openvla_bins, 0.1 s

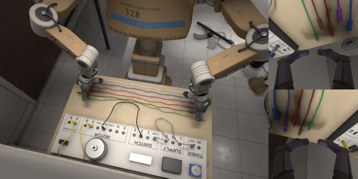R -280 28 915, -33 57 76, 21 82 -52, 22, tips 0 -19 130, 0 19 130. L 337 126 828, 31 66 68, 57 -70 42, 21, tips 0 19 130, 0 -18 130. Base. Camera 890, -4 -45 -89

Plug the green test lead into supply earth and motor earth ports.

128 130 134 130 118 127 44 128 128 128 128 128 128 131 131 135 128 138 129 42 128 128 128 128 128 128 128 128 128
